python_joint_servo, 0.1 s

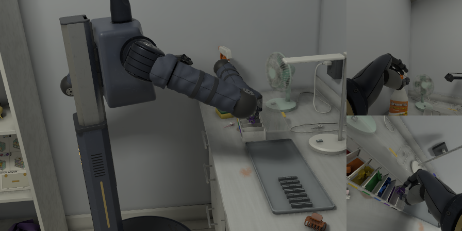R joints 60 21 -80 106 26 -110 86, 500 -75 86, -6 -20 -98, 95 -30 0, 4, tips 15 33 124, 16 58 126, 6 44 70, -10 41 63, -22 40 56. L joints -50 20 8 137 24 28 27, 354 242 231, 89 -43 -13, -32 -40 -86, 15, tips 15 -32 124, 21 -62 125, 4 -62 125, -13 -62 121, -28 -64 109. Torso joints 661. Base. Camera -164 -1438 753, 23 89 -39, 96 -28 -8
right.servo_j([1.049, 0.358, -1.401, 1.850, 0.447, -1.920, 1.508])
right.gripper.move(0.004)
right.move_thumb(0.015, 0.033, 0.124)
right.move_index(0.016, 0.058, 0.126)
right.move_middle(0.006, 0.044, 0.070)
right.move_ring(-0.010, 0.041, 0.063)
right.move_little(-0.022, 0.040, 0.056)
left.servo_j([-0.871, 0.347, 0.134, 2.388, 0.425, 0.481, 0.467])
left.gripper.move(0.015)
left.move_thumb(0.015, -0.032, 0.124)
left.move_index(0.021, -0.062, 0.125)
left.move_middle(0.004, -0.062, 0.125)
left.move_ring(-0.013, -0.062, 0.121)
left.move_little(-0.028, -0.064, 0.109)
torso.move(0.661)
base.move(0.000, 0.000, 0.000)

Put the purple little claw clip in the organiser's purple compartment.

right.servo_j([1.017, 0.356, -1.423, 1.819, 0.413, -1.879, 1.516])
right.gripper.move(0.000)
right.move_thumb(0.015, 0.035, 0.123)
right.move_index(0.016, 0.056, 0.125)
right.move_little(-0.021, 0.040, 0.057)
